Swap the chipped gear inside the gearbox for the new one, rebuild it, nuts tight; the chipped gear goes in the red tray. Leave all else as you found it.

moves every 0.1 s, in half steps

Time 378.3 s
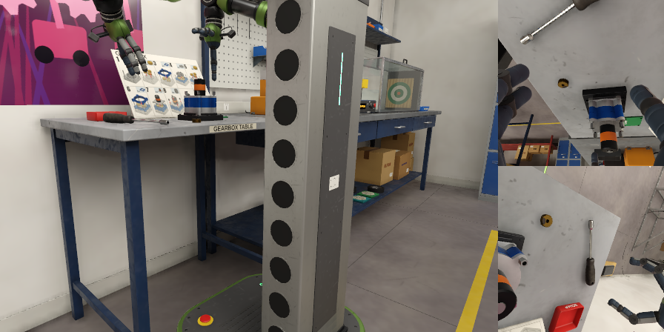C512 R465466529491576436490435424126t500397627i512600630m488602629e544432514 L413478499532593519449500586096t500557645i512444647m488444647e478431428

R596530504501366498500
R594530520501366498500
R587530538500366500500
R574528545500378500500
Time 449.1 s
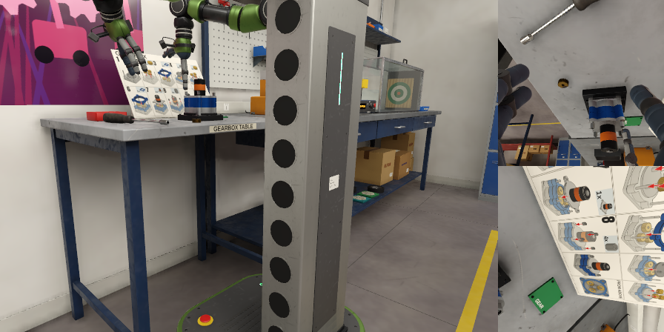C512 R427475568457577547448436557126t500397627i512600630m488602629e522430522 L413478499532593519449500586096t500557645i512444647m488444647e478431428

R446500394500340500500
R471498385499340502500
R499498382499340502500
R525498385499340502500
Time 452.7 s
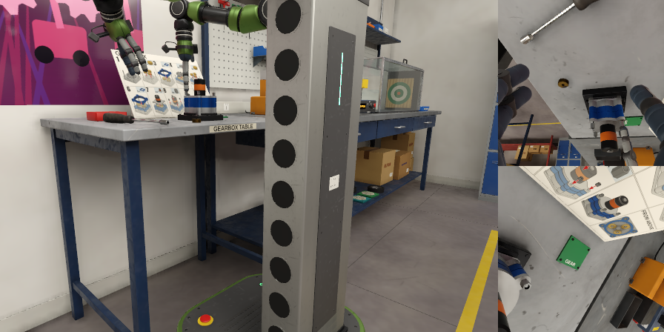C512 R444477573505579561504438579126t500397627i512600630m488602629e522430523 L414478499532593519449500586096t500557645i512444647m488444647e478431428

R611508452508664499500t500499499
R599508433510664497500
R582510412508664496500
R559510396507664495500t500497498
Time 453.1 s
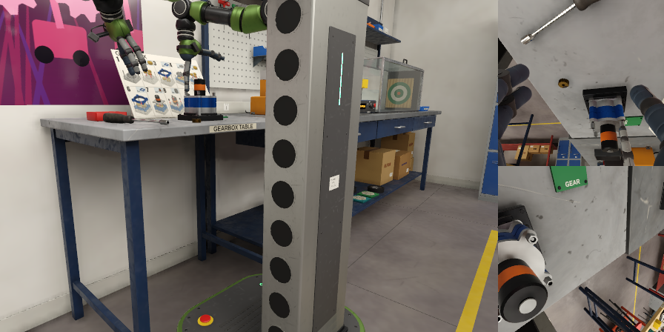C512 R461477563551579535564438546126t500398627i512600630m488602629e524431522 L414478499532593519449500586096t500557645i512444647m488444647e478431428

R535506390505656494500
R515494416503616492500
R503482451t500498497
R499480482
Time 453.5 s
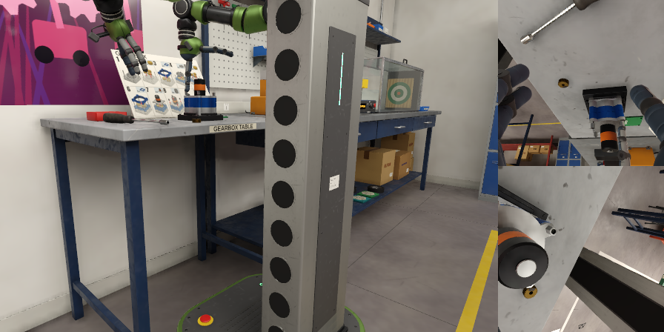C512 R465476548562578494578437494126t500396626i512600630m488602629e525431522 L413478499532593519449500586096t500557645i512444647m488444647e478431428

Rt500500499
Rt500500499
R504498495501502498500t500498499
hold
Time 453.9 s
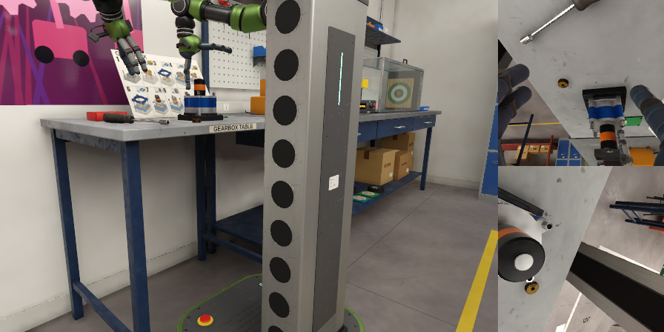C512 R465474548564577493576436491126t500399628i512600630m488602629e524431522 L413478499532593519449500586096t500557645i512444647m488444647e478431428

hold
hold
R502500537500450500500
R496500573500400500500
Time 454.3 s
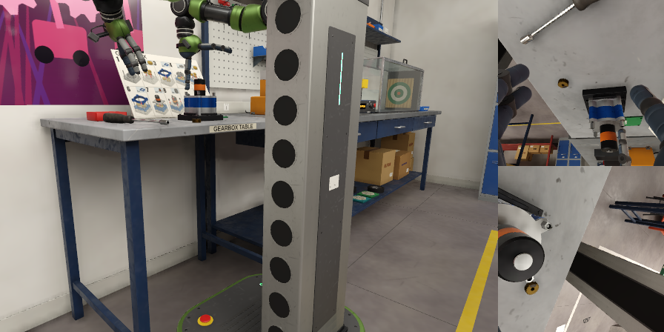C512 R465474549564577495576436494126t500397627i512600630m488602629e524431522 L413478499532593519449500586096t500557645i512444647m488444647e478431428

R479500601500358500500
R457500603500346500500
R433500592500342500500
R412500576500340500500
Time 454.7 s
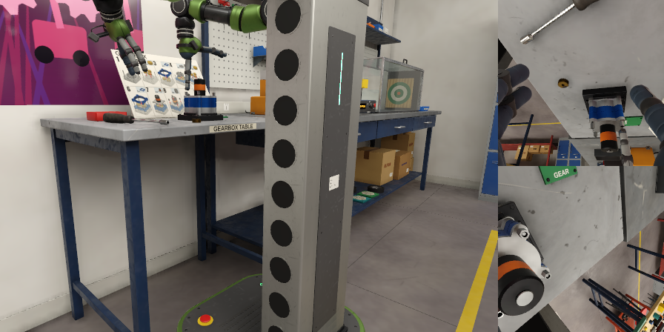C512 R459475566548576543557436551126t500397627i512600630m488602629e523431522 L413478499532593519449500586096t500557645i512444647m488444647e478431428

R397502554499338502500
R387500531499338502500
R385500504499340502500
R388498478500340503500
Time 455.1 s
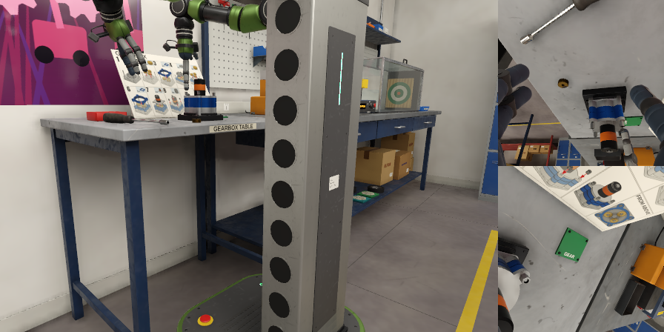C512 R441475574497577564495436577126t500397627i512600630m488602629e522430522 L413478499532593519449500586096t500557645i512444647m488444647e478431428

R396498451500340503500
R408498430500340503500
R424498409499340502500
R445500396500340500500
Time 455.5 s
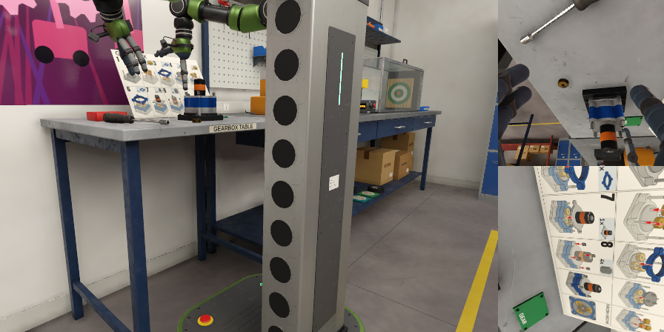C512 R423475564448577537437436544126t500397627i512600630m488602629e522430522 L413478499532593519449500586096t500557645i512444647m488444647e478431428

R470500383500338500500
R498498379499338502500
R526498383499338502500
R550498391499340502500
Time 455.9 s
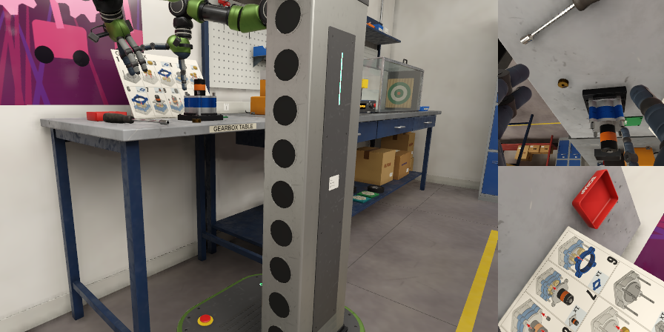C512 R420475544439577482426436478126t500397627i512600630m488602629e522430522 L413478499532593519449500586096t500557645i512444647m488444647e478431428

R573500404500340500500
R592498422500340500500
R606498443500340500500
R616498469498340499500
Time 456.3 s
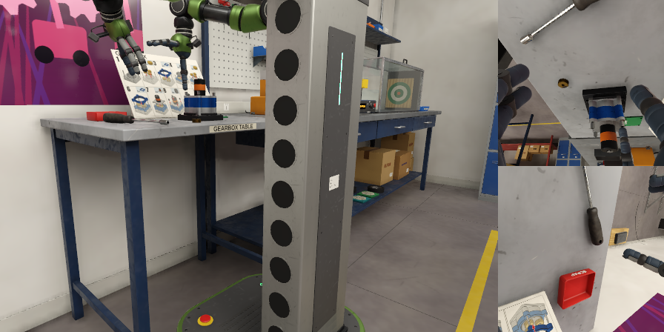C512 R433475529475577441471436429126t500397627i512600630m488602629e523431522 L413478499532593519449500586096t500557645i512444647m488444647e478431428

R619498494498340499500
R618498521498340499500
R611500547500338500500
R595502564500346500500
